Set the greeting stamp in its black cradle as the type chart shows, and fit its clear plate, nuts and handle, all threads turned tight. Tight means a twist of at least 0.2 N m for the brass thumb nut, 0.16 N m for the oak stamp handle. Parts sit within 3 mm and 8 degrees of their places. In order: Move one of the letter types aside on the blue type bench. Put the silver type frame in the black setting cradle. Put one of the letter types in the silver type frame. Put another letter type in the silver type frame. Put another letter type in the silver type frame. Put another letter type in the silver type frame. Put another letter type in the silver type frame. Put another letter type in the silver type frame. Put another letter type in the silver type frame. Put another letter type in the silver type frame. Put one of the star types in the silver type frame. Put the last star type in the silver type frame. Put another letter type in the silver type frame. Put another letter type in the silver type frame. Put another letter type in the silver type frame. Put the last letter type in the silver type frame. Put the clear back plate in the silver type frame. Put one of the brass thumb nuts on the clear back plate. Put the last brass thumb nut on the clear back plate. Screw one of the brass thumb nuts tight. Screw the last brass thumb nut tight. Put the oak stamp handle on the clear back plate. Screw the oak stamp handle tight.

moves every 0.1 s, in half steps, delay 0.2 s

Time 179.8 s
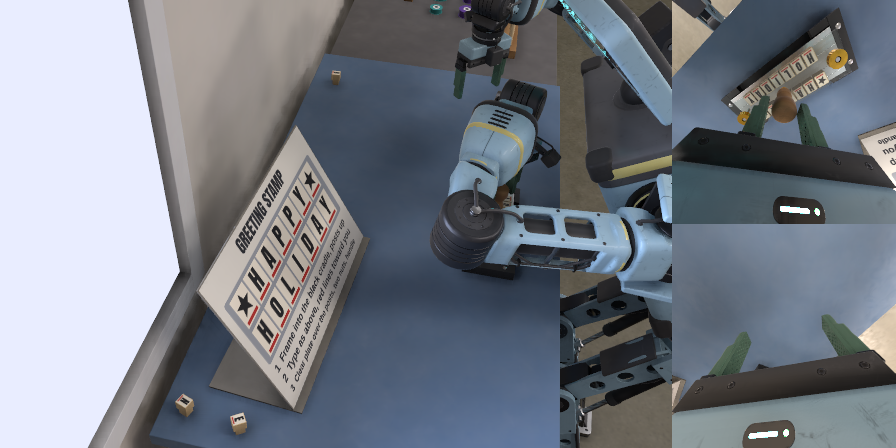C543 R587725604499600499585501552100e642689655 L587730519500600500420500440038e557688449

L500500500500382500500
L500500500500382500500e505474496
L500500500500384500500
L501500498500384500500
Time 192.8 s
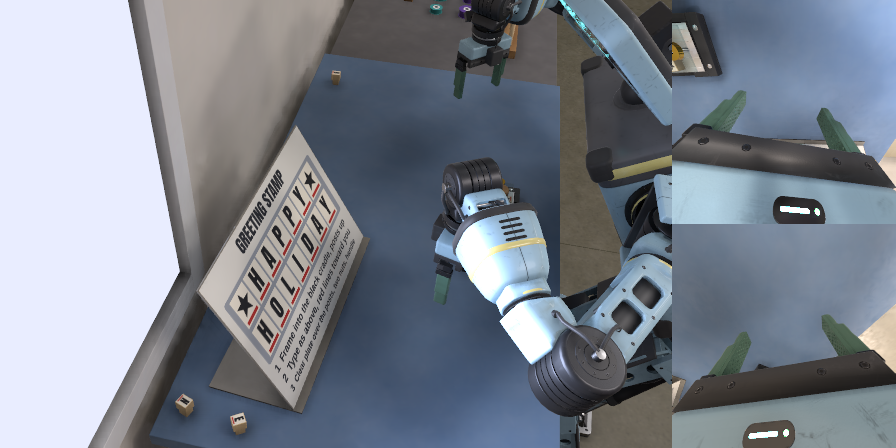C543 R587725604499600499585501552100e642688655 L557725457500600501453501412100e586692388

done
